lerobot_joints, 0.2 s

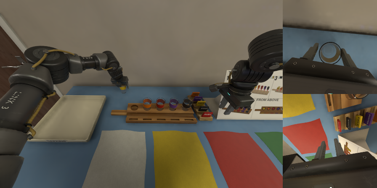R joints 140 47 -134 126 -79 19 -113, 416 -401 983, 0 -18 -98, 100 -1 0, 28. L joints 102 13 -117 69 -55 0 -40, 727 147 877, 42 -6 -91, -15 -99 0, 72. Torso joints 645. Base. Head 0 43. Camera 133 0 1346, 73 0 -68, 0 -100 0
{"right_j1.pos": 139.9, "right_j2.pos": 47.4, "right_j3.pos": -134.0, "right_j4.pos": 126.2, "right_j5.pos": -78.6, "right_j6.pos": 19.4, "right_j7.pos": -112.6, "right_grip.pos": 26, "left_j1.pos": 101.9, "left_j2.pos": 12.9, "left_j3.pos": -116.5, "left_j4.pos": 68.6, "left_j5.pos": -55.3, "left_j6.pos": 0.5, "left_j7.pos": -39.7, "left_grip.pos": 66, "t1.pos": 645.1, "forward.pos": 0.0, "left.pos": 0.0, "turn_left.pos": 0.0, "pan.pos": 0.1, "tilt.pos": 43.0}

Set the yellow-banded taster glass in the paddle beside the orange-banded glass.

{"right_j1.pos": 139.9, "right_j2.pos": 47.5, "right_j3.pos": -134.1, "right_j4.pos": 126.2, "right_j5.pos": -78.6, "right_j6.pos": 19.4, "right_j7.pos": -112.6, "right_grip.pos": 26, "left_j1.pos": 101.3, "left_j2.pos": 12.6, "left_j3.pos": -116.7, "left_j4.pos": 67.6, "left_j5.pos": -54.7, "left_j6.pos": 0.3, "left_j7.pos": -40.2, "left_grip.pos": 66, "t1.pos": 645.1, "forward.pos": 0.0, "left.pos": 0.0, "turn_left.pos": 0.0, "pan.pos": -0.1, "tilt.pos": 43.0}
